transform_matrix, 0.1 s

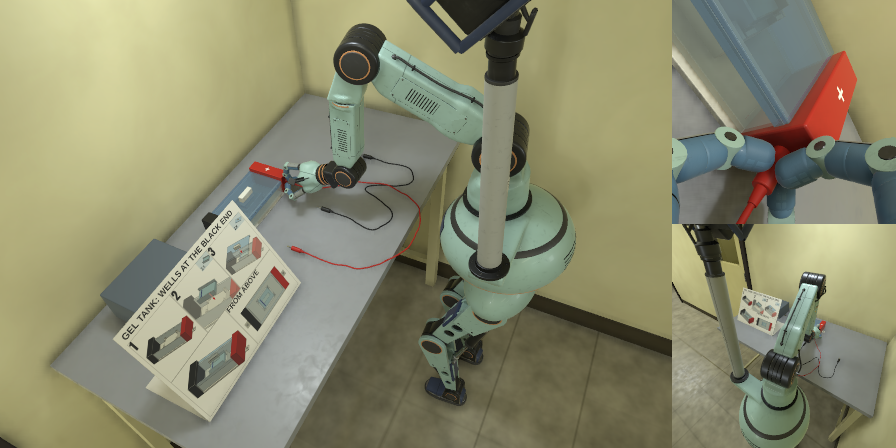R 573 84 42, 89 3 -46, 26 -86 45, 6, tips 0 -15 132, 4 1 124, -13 5 132. Base. Camera -200 946 1078, 39 -55 -74, -86 -49 -9
matrix: 0.385 0.259 0.886 0.573 0.517 -0.855 0.025 0.084 0.764 0.449 -0.463 0.042; gripper: 0.006; thumb: 0.000 -0.015 0.132; index: 0.004 0.001 0.124; middle: -0.013 0.005 0.132
base: 0.000 0.000 0.000

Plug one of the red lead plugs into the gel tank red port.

matrix: 0.383 0.256 0.888 0.571 0.517 -0.856 0.024 0.083 0.765 0.450 -0.460 0.042; gripper: 0.013; thumb: 0.000 -0.019 0.132; index: 0.008 0.004 0.124; middle: -0.016 0.007 0.132
